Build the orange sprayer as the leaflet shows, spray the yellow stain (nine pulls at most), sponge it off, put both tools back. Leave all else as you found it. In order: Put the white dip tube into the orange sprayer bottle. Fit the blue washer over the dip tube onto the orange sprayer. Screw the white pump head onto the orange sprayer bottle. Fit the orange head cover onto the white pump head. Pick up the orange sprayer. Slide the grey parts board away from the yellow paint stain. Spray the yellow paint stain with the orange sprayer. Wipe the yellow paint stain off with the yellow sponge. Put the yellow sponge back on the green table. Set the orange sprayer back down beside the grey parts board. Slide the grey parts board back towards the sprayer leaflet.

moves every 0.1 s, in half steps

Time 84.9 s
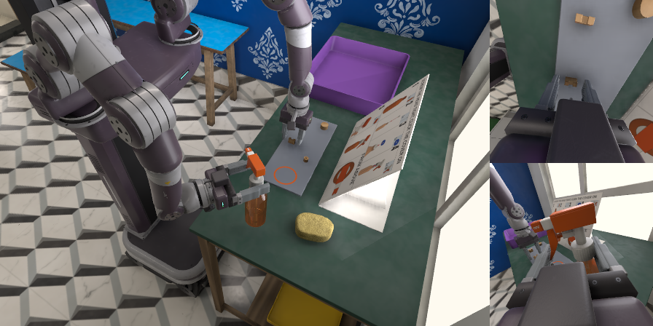C549 R513655377593500537537499407076e458586352 L543695449500600500588500453046e522573454

R544494586506488502500 L498420500
R544494584506488502500 L498418504
R546494584504488502500 L504420528
R546494584504488502500 L514424556
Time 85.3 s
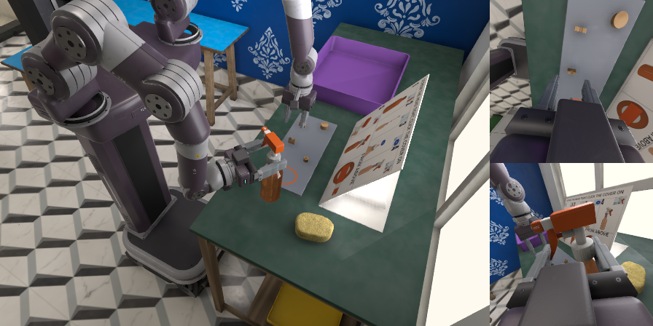C549 R522654393590500544544503410076e469585368 L544680451500600500588500453046e518558458

R544496584504486502500 L520432572
R544496584504488502500 L524440578
R544494582504488504500 L526446582500500500500
R542494576504488504500 L524452578
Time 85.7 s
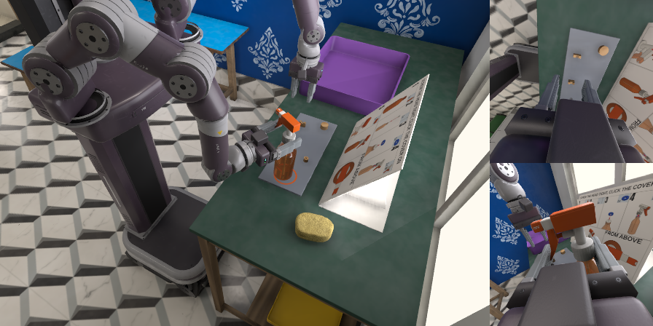C549 R534653414584499554554508416076e475585382 L550665470500600499588499453046e515547470

R524496546 L514470548
R504496516500498500500 L504488516
hold
R498498496
